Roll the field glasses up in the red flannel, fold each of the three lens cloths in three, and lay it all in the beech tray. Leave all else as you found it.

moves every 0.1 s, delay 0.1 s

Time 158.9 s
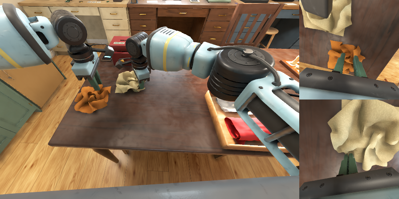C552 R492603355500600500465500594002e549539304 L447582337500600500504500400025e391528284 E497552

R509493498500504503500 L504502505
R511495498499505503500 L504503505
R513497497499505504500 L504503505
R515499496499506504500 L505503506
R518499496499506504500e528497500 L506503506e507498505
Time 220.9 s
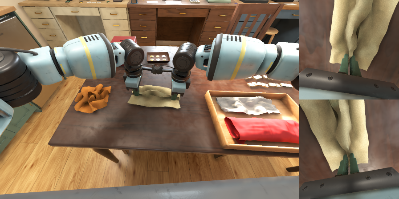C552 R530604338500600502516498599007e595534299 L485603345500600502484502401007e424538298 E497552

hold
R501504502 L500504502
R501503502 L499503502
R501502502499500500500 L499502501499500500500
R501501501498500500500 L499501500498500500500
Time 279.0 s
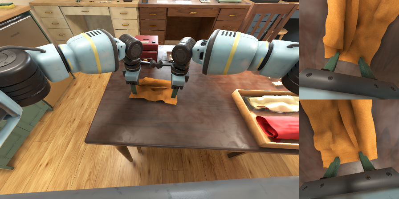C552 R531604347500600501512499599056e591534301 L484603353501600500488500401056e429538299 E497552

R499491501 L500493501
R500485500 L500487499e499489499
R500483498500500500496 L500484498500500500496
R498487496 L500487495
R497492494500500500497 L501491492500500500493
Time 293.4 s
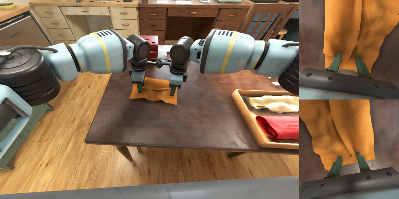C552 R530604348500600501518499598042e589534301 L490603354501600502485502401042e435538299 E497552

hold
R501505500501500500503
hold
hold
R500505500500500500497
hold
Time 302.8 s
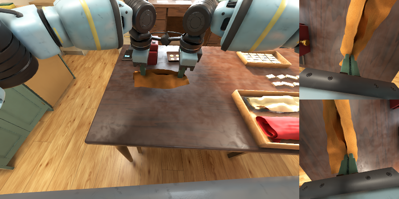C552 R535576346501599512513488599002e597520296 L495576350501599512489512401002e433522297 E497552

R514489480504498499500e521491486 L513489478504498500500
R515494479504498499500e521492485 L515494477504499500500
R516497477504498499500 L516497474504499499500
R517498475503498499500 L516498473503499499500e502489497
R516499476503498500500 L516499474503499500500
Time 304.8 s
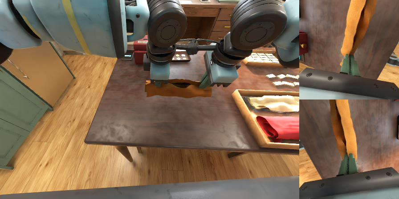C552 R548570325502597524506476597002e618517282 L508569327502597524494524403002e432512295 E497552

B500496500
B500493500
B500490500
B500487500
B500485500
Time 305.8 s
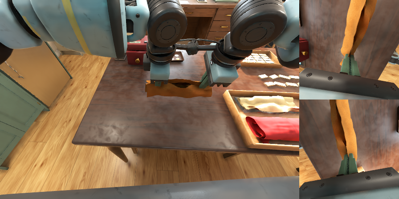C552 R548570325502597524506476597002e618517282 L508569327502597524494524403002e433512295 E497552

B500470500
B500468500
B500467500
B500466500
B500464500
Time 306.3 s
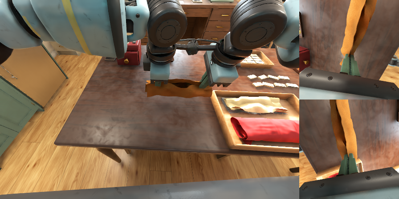C552 R548570325502597524506476597002e618517282 L508569327502597524494524403002e432512294 E497552

B500463500
B500462500
B500461500
B500461500
B500461500
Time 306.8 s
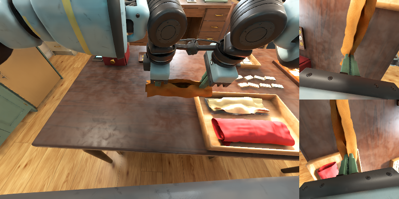C552 R548570325502597524506476597002e618517282 L508569327502597524494524403002e432512294 E497552

B500460500
B500460500
B500461500
B500461500
R500500500 B500462500
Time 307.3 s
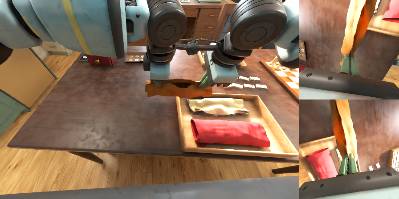C552 R548570325501597524506476597002e620517282 L508569327502597524494524403002e434512295 E497552

B500463500
B500464500
B500465500
B500467500
B500469500
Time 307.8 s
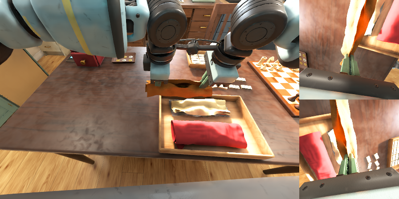C552 R548570325501597524506476597002e620517282 L508569327502597524494524403002e434512295 E497552

B500471500
B500473500
B500475500
B500478500
B500480500
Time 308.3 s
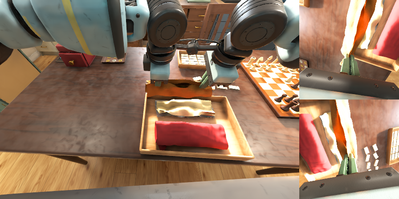C552 R548570325501597524506476597002e618517282 L508569327502597524494524403002e432512294 E497552

B500482500
B500485500
B500488500
B500491500
B500494500
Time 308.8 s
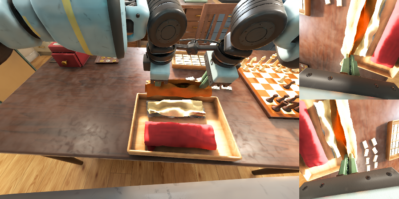C552 R548570325501597524506476597002e618517282 L508570327502597524494524403002e432512294 E497552

B500496500
hold
hold
hold
R500501501502500500500 L500501501502500500500
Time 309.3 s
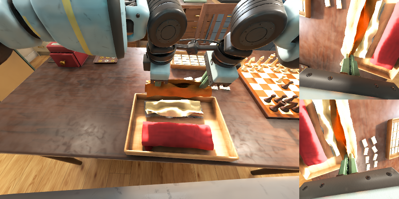C552 R548570325501597524506476597002e618517282 L508569327502597524494524403002e432512294 E497552

R501502502505500500500 L501502501505500500500
R502505502508500500500 L502504502509500499500
R502506503511500499500 L502506503512500499500
R502508504514500499500 L501507503513500499500
R502508504514500499500 L501508503514500499500
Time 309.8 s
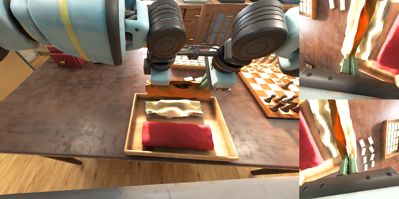C552 R549572326502594535506465593002e619518280 L508571328503593536495536407002e432511294 E497552

R502509503513500499500 L502509503513500500500
R501509503512500500500 L501510503512500500500
R501511503510500500500 L501511502510500500500e504499500
R501511502509500499500 L500512501509500499500
R500512501507500499500 L500512501507500500500
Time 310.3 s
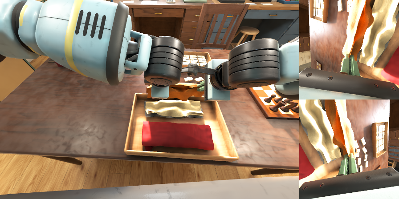C552 R550577328503583556505444583002e622522279 L509576330503583556495556417002e433511294 E497552

R500512500506500500500e501505501 L500512501506500500500
R500512499505500500500 L500512499505500500500
R500512497504500500500 L500511497504500499500
R500511495 L500510495
R500509494501500500500 L500509494501500500500
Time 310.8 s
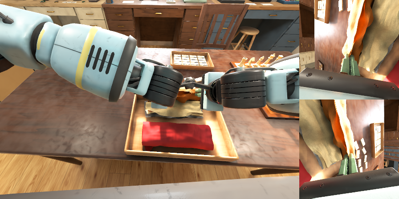C552 R550584328504576565505435576002e622526281 L509583329504576565496565424002e435514295 E497552

R500509492500500500500 L499509492
R499509491499500500500 L499509491499500501500
R499507491498500500500 L499507492498500500500
R500505493497500500500 L500505493497500500500
R500503496 L500503496
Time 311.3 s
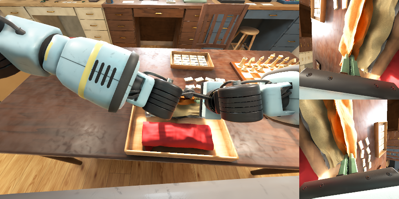C552 R549588324504577564505436576002e622529281 L509588325504577564495564423002e435516296 E497552

L500501498
hold
L500500500
hold
hold
R500501497 L500501497
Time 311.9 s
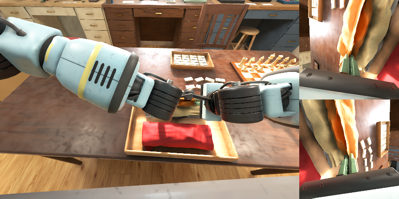C552 R549589323504578563505437578002e622529281 L509589324504578563495563422002e435517296 E497552

R500503494499500500500 L500503494499500500500
R500504492498500500500 L499505491498500500500e500500500
R499505490497500500500 L499506490497500500500e500500500
R499506491496500500500 L499506491496500500500e501501500
R499507492495500500500 L500506492495500501500
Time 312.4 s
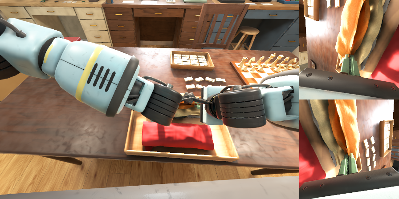C552 R549591319504580560505440580002e622530281 L508590320504580560495560420002e436517296 E497552

R500507493494500500500 L500506493494500501500
R500506494494500501500 L500506494494500500500
R500506495494500501500 L499506495494500500500
R500506495494500500500e498497501 L500506496495500500500
R500505496495500500500 L500505496495500500500
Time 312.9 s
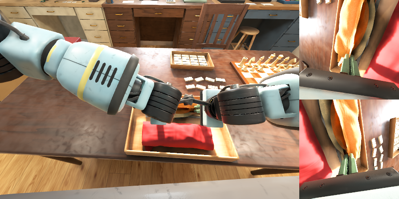C552 R549594315503586550505450586002e622530281 L508594317503586550495551414002e435519297 E497552

R500504496496500500500 L499504496495500500500
R500503497497500500500 L500503498497500500500
R500503498497500500500 L500503499498500500500
L500502499
hold
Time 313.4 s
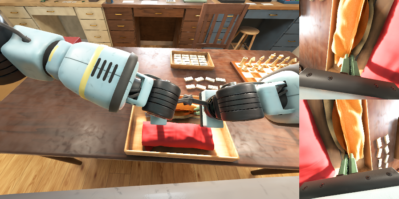C552 R549596314503589545505455589002e622529281 L508595315503589546495546411002e434520297 E497552

hold
R500501500 L500501500
R500502499 L500502499
R499503499 L500503499
R500502499500500500510 L500502498500500501510
R500501499
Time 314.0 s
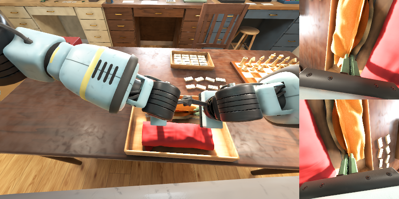C552 R549597313503589545505455589003e621530281 L508596315503589546495546411002e435520297 E497552

hold
hold
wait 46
R500500500500500500507 L500500500500500500507
R500499499 L499499499
R500497497 L499497498
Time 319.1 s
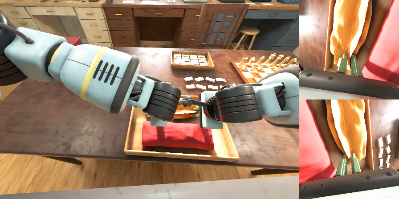C552 R549597313503589545505455589012e621530281 L508596315502589546494546411018e435520297 E497552

R500495497499500500500 L500494497498500500500
R500492497498500500500 L500492497497500500500
R500489498496500500500 L500490498496500500500
R500487498494500501500 L500488498494500500500
R500486498491500501500 L500485498491500500500e495493498
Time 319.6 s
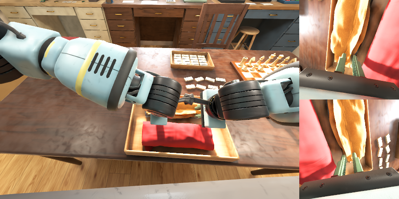C552 R548593312503591542505458590019e622528281 L508593313502591542494542410019e434519296 E497552

R500485499490500500500 L500484498490500500500e494493498
R501484500490500500500 L498484500490500501500e495494498
R502484501489500500503 L495485502489500501503
R505484503489500501500 L492484504488500501500
R506483505489500501500 L490484506488500500500
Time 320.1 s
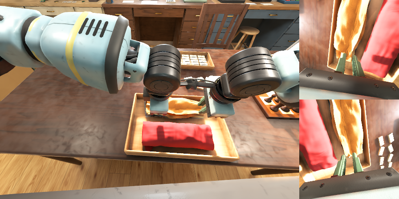C552 R549585311502597525506475597022e622523279 L507584313502597525494525403019e431516296 E497552

R508484505489500500500 L488485507489500500500
R508485506490500500500e499492499 L487485507490500501500
R508487506491500501500 L488487507492500501500
R507489505493500501500 L489489506493500501500
R506492504495500500500 L491492505495500501500
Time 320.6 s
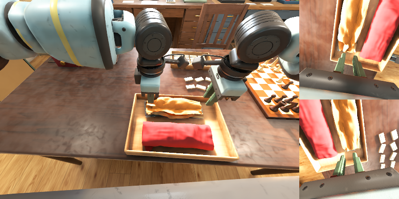C552 R553576314500600504506496600022e622520278 L500576317501600505494505400022e425517295 E497552

R504495503497500500500 L495494503497500500500
R502498501 L497497501
hold
hold
hold
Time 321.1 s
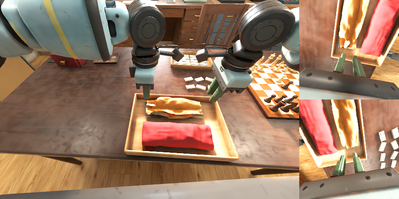C552 R555575315499600500506500600022e622520278 L498574318500600500494500400022e424517295 E497552

R499502501500500499505 L504503501500500500506
R498505502500500499508 L509506502500500500511
R498510502 L513510503
R498514502500500501504 L515513504500500500504
R497517503 L516517504
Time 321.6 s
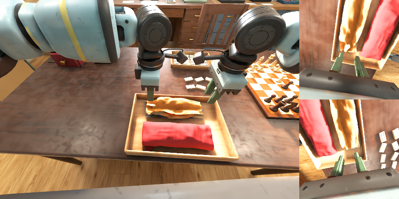C552 R554578316500600500506500600034e621522280 L503578319500600500494500400037e429519296 E497552

R497519503500500500503 L516519504500500500504e517507503
R496520503 L516520504
R497520503500500500504 L515520504500500500505
R497519502 L513520503
R498518502 L510518502
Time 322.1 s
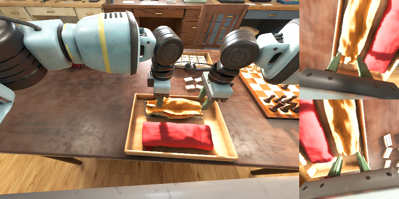C552 R553589318500600500506500600041e620526282 L511588321500600500494500400046e437524298 E497552

R499517501 L505517501
R500516500 L501516501
R500515500e500503501 L500515501
R500514500 L500513500
R500511500 L500511499e501502500
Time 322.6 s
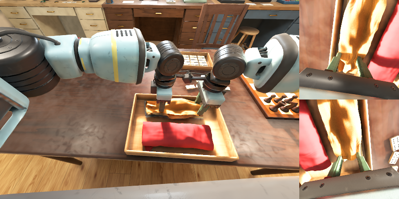C552 R552598318500600500506500600041e619529283 L513597322500600500494500400046e440530298 E497552

R500508500 L500509500
R500507500 L500507500
R500506500 L500506500
hold
hold
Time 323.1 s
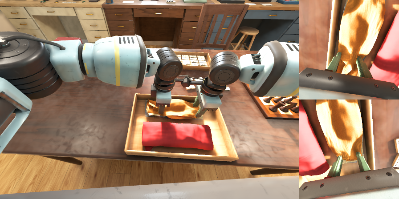C552 R552602318500600500506500600041e619531284 L513600322500600500494500400046e441531299 E497552

hold
R500496500 L499497500500500500497
R500491500500500500503 L499492500500500500496
R500486500 L500487500
R500483500 L500483500
R498481500 L498481500
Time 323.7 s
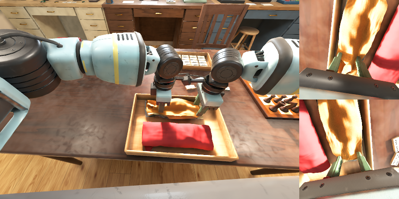C552 R552598318500600500506500600044e619530283 L513597322500600500494500400042e440530298 E497552

R495482501 L494482499
R490488501 L489488499
R485493501500500500504 L485493499
R480497502 L480497498e482493499
R479498502500500500506e483495512 L478498498
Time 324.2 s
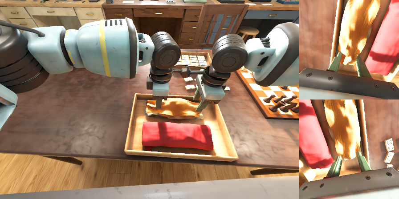C552 R548590319500600500506500600044e617527285 L508590321500600500494500400042e435526298 E497552

R482499501 L481498498
R487498501 L487498499
R493500500 L494500499
hold
hold
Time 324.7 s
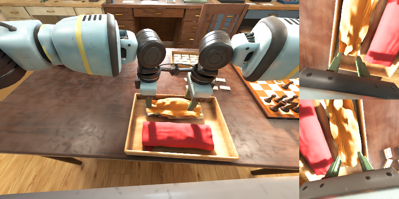C552 R540589319500600500506500600050e610524290 L500588320500600500494500400042e427523297 E497552

R500506501500500500503 L500507500
R500513501500500500505 L500514500
R500519501 L500519500
R500520501 L500519500
R500518501 L500517500
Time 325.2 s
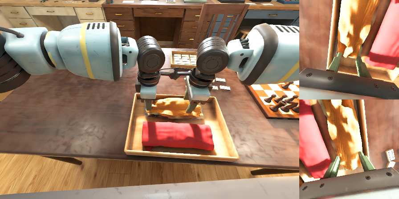C552 R540595319500600500506500600055e610528291 L500594320500600500494500400042e427528298 E497552

R500514500 L500513500
R501510500 L500509500
R501507500 L500506500
R500504500 L500503500
R500501500500500500497
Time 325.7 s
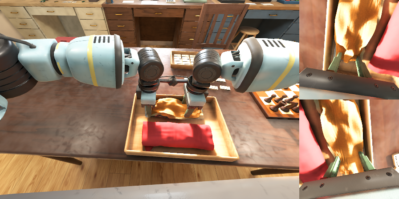C552 R540601320500600500506500600055e610531291 L500600320500600500494500400042e428530298 E497552

R500496500500500500509e499495500 L500496500
R500490500e500492499 L500491500
R500485500e500491499 L500486500e499495499
R499482500 L499483500e500490499
R497482500 L498482500e498486498
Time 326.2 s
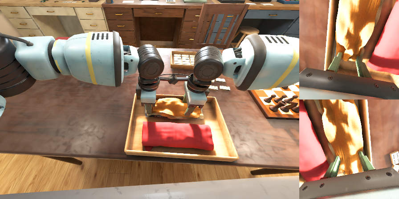C552 R540598320500600500506500600054e610529291 L500597321500600500494500400042e427529298 E497552

R495484500 L496480500
R489489501500500500503 L493479500
R484496501499500500504 L489480500500500501504
R479499502 L486481500
R477500502500500500500 L482482500500499500507
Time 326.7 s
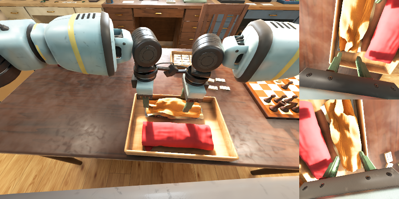C552 R534591320500600500506500600058e604526294 L496585320500600500493500400046e423522296 E497552

R480500501 L478483499
R485501500e486496505 L475484499500500500504
R492505500e491499503 L473484499
R498510501 L472484499499500500505
R500515500 L474486498e479492490
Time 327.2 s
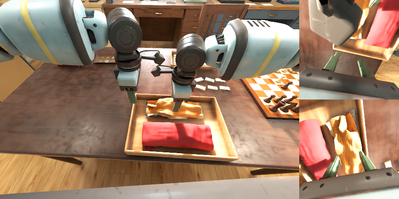C552 R526592321500600500506500600058e598525297 L485577320500600501494501400055e413518293 E497552

R500516500 L477486499500500500507
R500516499 L479487497
R501513500 L481487496500500500508
R500510500 L482487494
R500507500 L483487493500500500507
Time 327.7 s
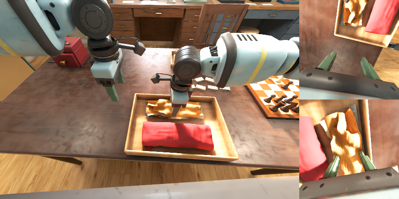C552 R526599321500600500506500600058e598529297 L472569319500600500494500400075e402515287 E497552

R500504500 L485488492
L487490492500500501508
L491493493
L494495495
hold
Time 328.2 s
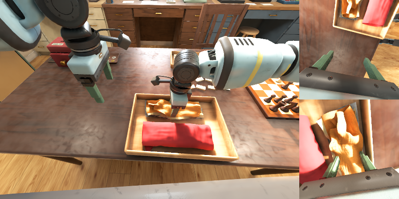C552 R526601321500600500506500600058e598530298 L465563315500600501494501400090e395513283 E497552

L499499500
hold
hold
R500496500
R500491500
R500486500
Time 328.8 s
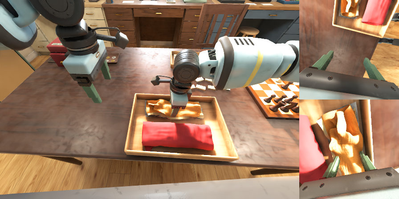C552 R526601321500600500506500600058e598530297 L464563314500600500494500400090e394513282 E497552

R500483500500500500503
R501481500
R502480500e502487497 Le500500500
R504479499
R506478499500500500506
